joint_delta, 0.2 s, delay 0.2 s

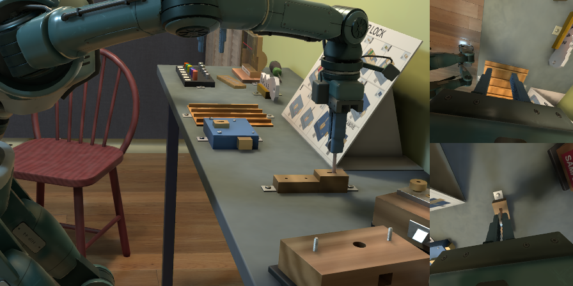R joints 114 37 -122 71 -66 79 27, 571 -283 84, 3 1 -100, 0 -100 -1, 6. L joints 116 62 -101 100 -76 99 -52, 443 327 148, 0 1 -100, 100 0 0, 41. Torso joints 310. Base. Camera 153 -1429 438, 17 94 -29, 99 -16 5

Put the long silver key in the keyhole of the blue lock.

R503500501499501504500494 B500500500
